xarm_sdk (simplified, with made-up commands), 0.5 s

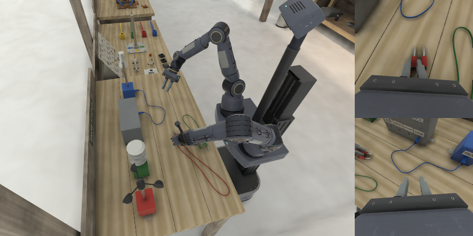R 461 -374 126, 51 35 -79, 57 -82 0, 29. L 472 -38 16, 18 -58 -79, -96 -28 -1, 14. Base. Camera 668 621 1010, -19 -62 -76, -97 26 3
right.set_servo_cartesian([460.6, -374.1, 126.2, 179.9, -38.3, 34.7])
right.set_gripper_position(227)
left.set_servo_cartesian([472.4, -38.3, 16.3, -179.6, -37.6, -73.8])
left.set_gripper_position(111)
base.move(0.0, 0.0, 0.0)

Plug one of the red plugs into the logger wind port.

right.set_servo_cartesian([460.7, -374.2, 126.2, 179.9, -38.3, 34.7])
left.set_servo_cartesian([473.8, -39.4, 32.0, -179.5, -38.0, -72.9])
left.set_gripper_position(1)
